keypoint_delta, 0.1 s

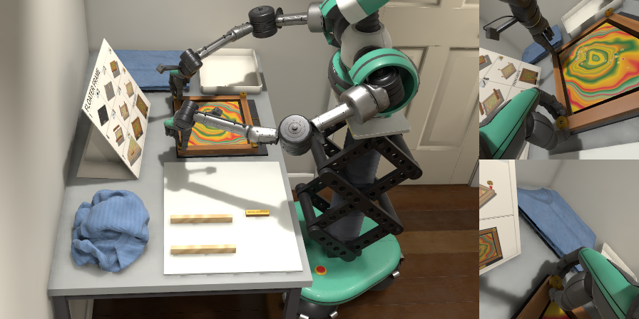R -142 1251 1897, 0 100 0, -38 0 93, 23, tips 14 27 124, 24 64 125, 7 66 125, -10 41 58, -22 40 53. L -103 1251 1607, 0 100 1, 34 0 -94, 23, tips 16 -27 125, 24 -64 126, 6 -66 125, -10 -39 58, -22 -40 52. Base. Camera 1300, 4 63 78, 100 -7 0

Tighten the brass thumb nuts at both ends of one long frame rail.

R500500500502500494497500507t500498500i500506500m500503500r500499503l501500502 L500500500503500492497500509t499505500i500494500m500496500r500500504l500500503 B500500500
